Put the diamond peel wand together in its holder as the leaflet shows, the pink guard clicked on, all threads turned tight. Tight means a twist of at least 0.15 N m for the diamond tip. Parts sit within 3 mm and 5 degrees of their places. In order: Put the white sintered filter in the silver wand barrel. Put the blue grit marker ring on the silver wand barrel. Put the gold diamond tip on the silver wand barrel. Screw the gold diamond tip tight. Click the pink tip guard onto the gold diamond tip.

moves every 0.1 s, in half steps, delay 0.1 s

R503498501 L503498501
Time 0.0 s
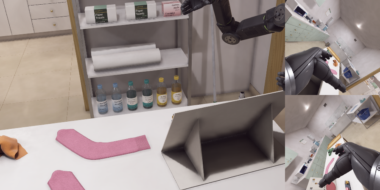C531 R549598587486504401402515514081t513490603i518589604m503590605r489590602l476588586e607657657 L596610458427500569568495573080t513510603i518411604m503411605r489410602l476412586e685673452

hold
Ri501500500r500491501l500498501
Rm501500500r500464495l502480506
Ri502500500m502500500r502446473l505455497 L502500499
Rr502457456l506449473
Rr502480463l503468461
Rl502489471
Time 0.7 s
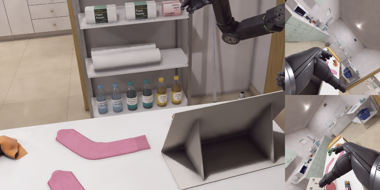C531 R548598587486504401402515514081t513490603i519589604m505590605r490542587l480554589e607657657 L596610458427500568568495573080t513510603i518411604m503411605r489410602l476412586e685673452

Rl501499488
Rr500500496l501500495
R503500497r500501497l500501497
R500504489503498503500r500501497l500501497
R496514474512494508500l500500499e490500491
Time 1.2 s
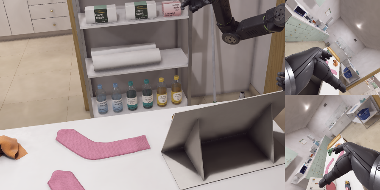C531 R548598587486504401402515514081t513489603i520589604m505590605r492533557l482532551e607657657 L596610458427500568568495573080t513510603i518411604m503411605r489410602l476412586e685673452

R491524454520490514500e482500486
R490536433529486521500e474500478
R490548412537482529500e468496472
R491560392546476536500e461494466
R496572377553472544500
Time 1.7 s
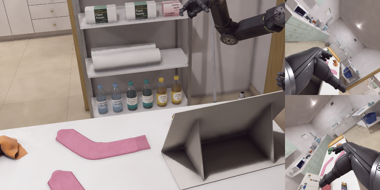C531 R547604577492518402400503509081t513489603i520589604m505590605r492534556l482533550e603656654 L596610458427500568568495573080t513510603i518411604m503411605r489410602l476412586e685673452

R505582366560466552500
R511594361567464558500e451482455
R520602362570460565500e451474455
R529610367571456569500e453470454
R534614380572452571500e455468455
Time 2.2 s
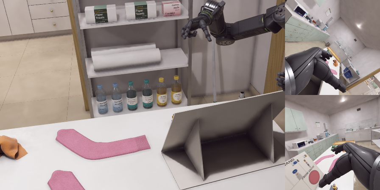C531 R547623550500556417407470480081t513489603i520589604m505590605r492534556l482533550e594653645 L596610458427500568568495573080t513510603i518411604m503411605r489410602l476412586e685673452

R535616395570452572500e458464458
R534614414568452572500e464466460
R530608433564454568500e468464465
R526598451558458562500e472464470
R521584466550462554500e477470472
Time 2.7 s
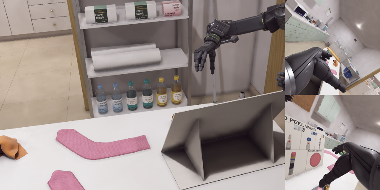C531 R553647530485586451442452434081t513489603i520589604m505590605r492534556l482533550e586647637 L596610458427500568568495573080t513510603i518411604m503411605r489410602l476412586e685673452

R515568477540468545500e482474481
R510550488530476534500e488482485
R508532493519484521500e492488490
R506516498e495494493
Re497496497
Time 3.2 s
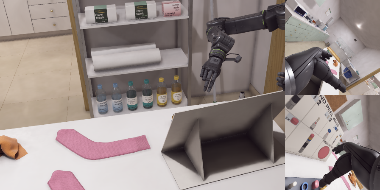C531 R555661526467590471472461412081t513489603i520589604m505590605r492534556l482533550e582642633 L596610458427500568568495573080t513510603i518411604m503411605r489410602l476412586e685673452

hold
L503498501
R503498501500500500500
hold
R503506503505494496500t500505501i500492501m500494500
R504516505512486491500t500511501i500486501m500489500
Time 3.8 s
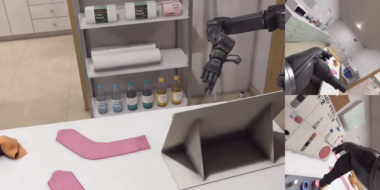C531 R555662526466590472474462411081t513490603i520589604m505589605r492534556l482533550e582641633 L596610458427500568568495573080t513510603i518411604m503411605r489410602l476412586e685673452

R505526507520478486500t500511501i500486501m500488500
R505530509523472483500t500512500i500489500m500488500
R505532509524470480500t500512500i500489500m500488500
R505532509524470480500t500512500i500490500m500488500
R505532509526470479500t500512500i500489500m500488500
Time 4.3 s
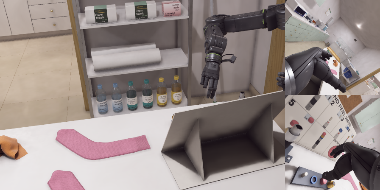C531 R556668527480596480486477404049t513507605i520568606m505571605r492534556l482533550e581638632 L596610458427500568568495573080t513510603i518411604m503411605r489410602l476412586e685673452

R507532506526470479500t500511500i500495500m500493500
R507534506526470479500t500503500i500495500m500495500
R506534504524470480500t500503500m500496500
R506534504520474484500t500502499i500496499m500498499
R506534504514482491500t501514497i499493498m500493498r500500498l500500498
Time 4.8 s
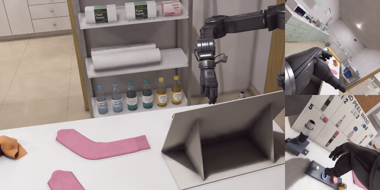C531 R558675529497600496506496400029t513518605i520559606m505560605r492534556l482533550e578637625 L596610458427500568568495573080t513510603i518411604m503411605r489410602l476412586e685673452

R504534505t500501500i500499500m500499500r500499500l500501500
R504536505t500507498i500497499m500496499r500500499l500500499
R503536503t499495501i501504501m500503501r500500501l500500501
R503536503
R501528502
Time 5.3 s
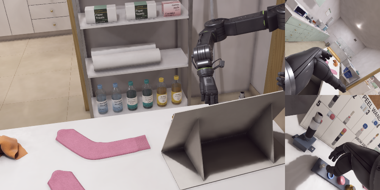C531 R558683529500600500511500401020t513524603i520556605m505557605r492534555l482533550e578639622 L596610458427500568568495573080t513510603i518411604m503411605r489410602l476412586e685673452

R501518502
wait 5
R503498501
hold
hold
R503510501
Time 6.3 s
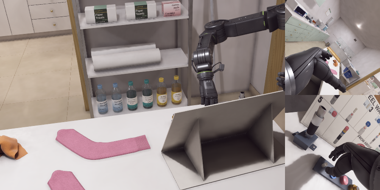C531 R558686529500600500511500401025t512520604i520558605m505559605r492534555l482533550e578641622 L596610458427500568568495573080t513510603i518411604m503411605r489410602l476412586e685673452

R503522501499500498500e500504496
R504532500
R503530501
R503522501
R503510501
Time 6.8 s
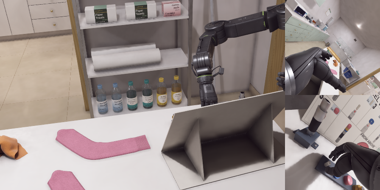C531 R558691529500600500511500401026t512520604i520558605m505559605r492534555l482533550e579642622 L596610458427500568568495573080t513510603i518411604m503411605r489410602l476412586e685673452

hold
Rt500502500i500497500m500498500
Rt500504500i500495500m500495500
Ri500494500
Rt500504500i500494500m500495500
Rt500503500m500495500
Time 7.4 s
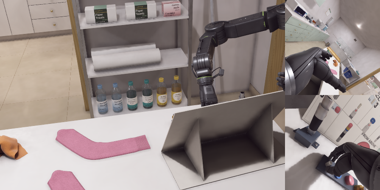C531 R559692529500600500511500401018t512523604i520554606m505555605r492534555l482533550e579643622 L596610458427500568568495573080t513510603i518411604m503411605r489410602l476412586e685673452

Rt500503500
Rt500503500
Ri499498499m500499499r500500499l501500499
Rt500501500i499500500m500499500r500501500l501500500
Rt500502500i500499500m500499500r500500499
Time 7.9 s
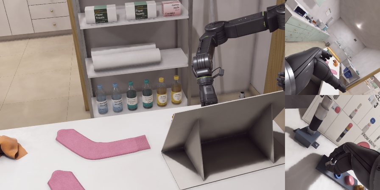C531 R559692529500600500511500401009t512528604i520550605m505550605r492534555l482533550e579643622 L596610458427500568568495573080t513510603i518411604m503411605r489410602l476412586e685673452

Rt501503499i500498500m500498500r500500498l500500499
Rt500501500i500499500m500499500r500500501l499500500
Rt500504499i500498499m500498499r500500499l500500499
Rr500500498l500500498
Rt500503499
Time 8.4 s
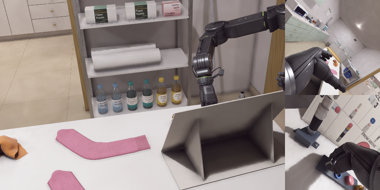C531 R559692529500600500511500401007t513529604i520548605m505549605r492534555l482533549e579643622 L596610458427500568568495573080t513510603i518411604m503411605r489410602l476412586e685673452

R501490502m500499500l500501498
R501476502r500501499
R504452500r500501499
R510428498m500498499
R522408496r500500499
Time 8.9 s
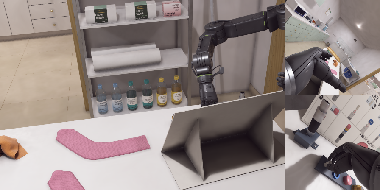C531 R558690529500600500511500401006t513530604i520548605m505549605r492534552l482534547e579642622 L596610458427500568568495573080t513510603i518411604m503411605r489410602l476412586e685673452

R538394494
R554388490
R562386489e489446493
R568390487502498499500
R572398486
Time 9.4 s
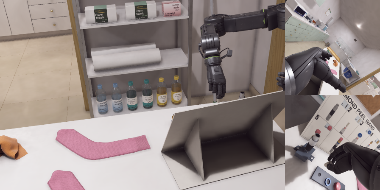C531 R566668528500600500511500401006t513530604i520548605m505548605r492534551l482534547e577633622 L596610458427500569568495573080t513510603i518411604m503411605r489410602l476412586e685673452

R575422484
R582454484
R576486486
R560510488
R538518494
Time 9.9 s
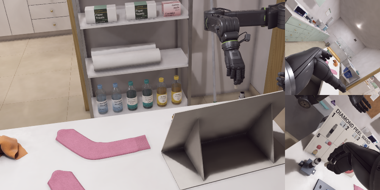C531 R581654524500600501512501401006t513530604i520548605m505548605r492534551l482534547e575626619 L596610458427500569568495573080t513510603i518411604m503411605r489410602l476412586e685673452

hold
R509508501
hold
hold
hold
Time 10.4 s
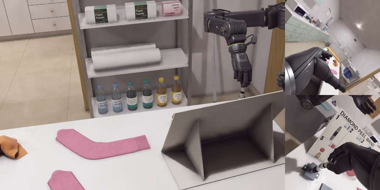C531 R586656523500600501512500401006t513530604i520548605m505548605r492534551l482534547e575627618 L596610458427500569568495573080t513510603i518411604m503411605r489410602l476412586e685673452

R501504502496498501500
R501510502493498503500
R501512502
R501512502497500503500t501503499
hold
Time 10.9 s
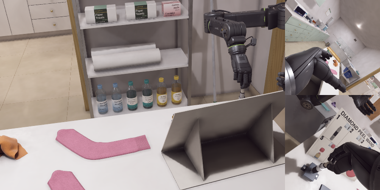C531 R586658523499600498513498401006t513530604i520548605m505548605r492534551l482534547e575628619 L596610458427500569568495573080t513510603i518411604m503411605r489410602l476412586e685673452

hold
hold
hold
R501508502
R501514502498500501500
R501522502
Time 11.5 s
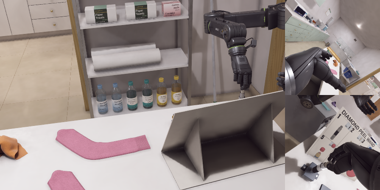C531 R586659523499600498513498401006t513530604i520548605m505548605r492534551l482534547e576629619 L596610458427500568568495573080t513510603i518411604m503411605r489410602l476412586e685673452

R501522502t500502500
R503516501t500501500i500499500m500499500
Rt500499500i500501500m500501500
Rt500499500i500502500m500502500
Rt500498500i500503500m500503500
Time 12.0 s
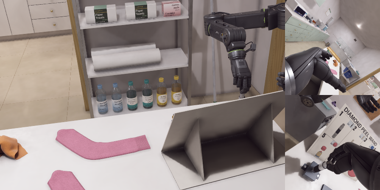C531 R586663523498600497513497401007t513529604i520549605m505549605r492534551l482534547e576631620 L596610458427500568568495573080t513510603i518411604m503411605r489410602l476412586e685673452

Rt500497500i500503500m500503500
Rt500495500i500505500m500506500r500500501
Ri500505500r500500502l500500501
Rt500497500l500499502
Rt500498500r500500502l501499502
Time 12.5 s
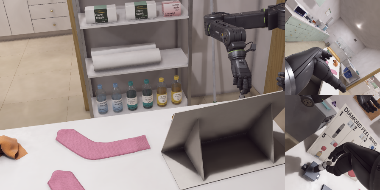C531 R586663523498600497513497401019t513524604i520555605m505555605r492534552l482534547e576631620 L596610458427500568568495573080t513510603i518411604m503411605r489410602l476412586e685673452

Rr500500502l501499502
hold
Ri500501500r500500502l500500501
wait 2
R499478503
R493460505498500501500t500496500i500504500m500504500
R473456508492500507500t500491500i500508500m500509500
R449468513487502516500
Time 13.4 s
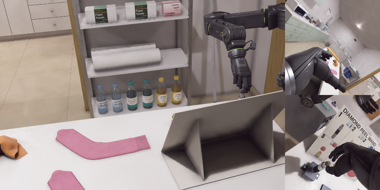C531 R585660523498600497513497401023t513522604i520557605m505557605r492534556l482533550e576630620 L596610458427500568568495573080t513510603i518411604m503411605r489410602l476412586e685673452

R425488516480506527500e510498539
R409506520477508530500e515508550
R405526521478506532500
R407544520479506529500
R413564518482504526500
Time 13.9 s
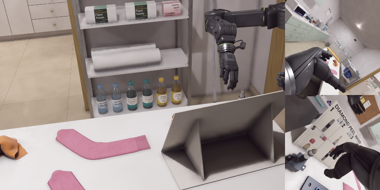C531 R570658525483597485511487402038t513514604i520565605m505565605r492534556l482533550e578630628 L596610458427500569568495573080t513510603i518411604m503411605r489410602l476412586e685673452

R418580516484504521500
R426590513487504518500
R432590513489504515500
R447576512490504512500
R460558509493502509500
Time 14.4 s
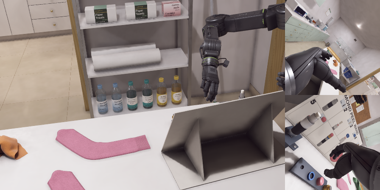C531 R553673528468592475511478403039t513514604i520565605m505565605r492534556l482533550e581638633 L596610458427500568568495573080t513510603i518411604m503411605r489410602l476412586e685673452

R477536507497502508500
hold
hold
hold
hold
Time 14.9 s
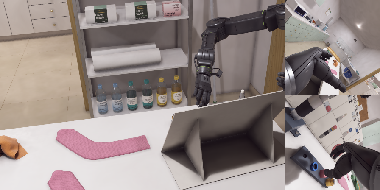C531 R547681529463589473511475404039t513514604i520565605m505565605r492534556l482533550e582642633 L596610458427500568568495573080t513510603i518411604m503411605r489410602l476412586e685673452

R500508500508500488500
R499518498517500477500
R499524496523500465500
R499526496526500462500
R499526496526500462500e479488446
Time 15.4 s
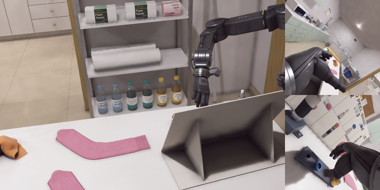C531 R547684529475595481508483402039t513514604i520565605m505565605r492534556l482533550e581642630 L596610458427500568568495573080t513510603i518411604m503411605r489410602l476412586e685673452

R499526496527500464500e483492444
R499528498525500469500e486496446
R499528498520500475500
R502532499
R503532501505500492500
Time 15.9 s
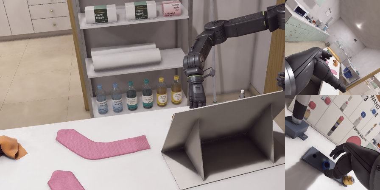C531 R547691529498600498506498400039t513514604i520565605m505565605r492534556l482533550e578641619 L596610458427500568568495573080t513510603i518411604m503411605r489410602l476412586e685673452

R503524501
hold
hold
Rt500503500i500498500m500498500
Rt500505500i500496500m500496500
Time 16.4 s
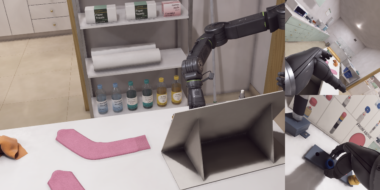C531 R547695529501600499506499400038t513514604i520565605m505565605r492534556l482533550e578642617 L596610458427500568568495573080t513510603i518411604m503411605r489410602l476412586e685673452

Rm500496500
Rt500504500i500496500m500496500
Rt500503500i500496500m500496500
Rt500503500i500496500m500496500
Ri500496500m500496500
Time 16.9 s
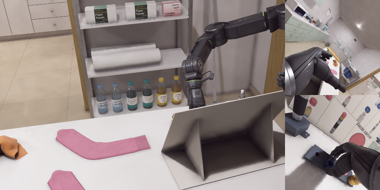C531 R547695528501600499506499400026t513520604i520559605m505559605r492534556l482533550e578642617 L596610458427500568568495573080t513510603i518411604m503411605r489410602l476412586e685673452

Rt500503500i500496500m500496500
Rt500503500i500496500m500496500
Rt500499500i500496500m500501500
Rt500501500i499500500m500499500
Rt500506499i499499500m500497499r500500499l500500499
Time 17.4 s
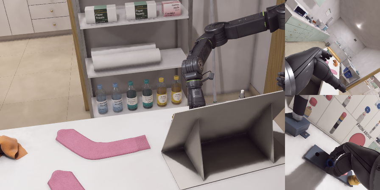C531 R547694528501600499506499400022t513521604i520554605m505556605r492534556l482533550e578642617 L596610458427500568568495573080t513510603i518411604m503411605r489410602l476412586e685673452

Ri499500500m500497499r500500497l500500498
Rt500505499i500499499
Rt500505499i500497499m500497499l501500498
Rr500500498l501501498
Rr500500498
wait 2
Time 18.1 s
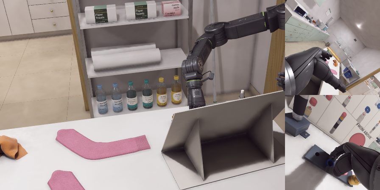C531 R547695528501600499506499400021t513522604i520554605m505555605r492534551l483534546e578642617 L596610458427500568568495573080t513510603i518411604m503411605r489410602l476412586e685673452

R501478502t500506499r499501499l500500499
R504454500
R519422499r500501499
R540404498500502500500
R562394494m500496499r500500499e493450520
R582394490500502500500t500507498l500501499
